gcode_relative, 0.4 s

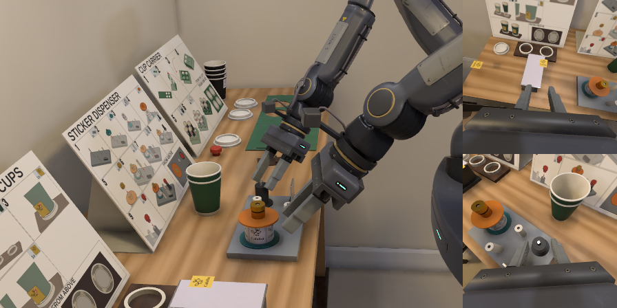R 535 -95 872, 49 41 -77, 64 -77 0, 45. L 434 291 997, 67 6 -74, 9 -100 0, 34. Base. Camera 349 1086 1444, 19 -90 -39, -98 -18 -7

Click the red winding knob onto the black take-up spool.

T1 G91 G1 X-14.3 Y-60.9 Z17.2 A-0.1 B-0.1 C-9.8 S44.9
T2 G91 G1 X-0.3 Y0.1 Z0.1
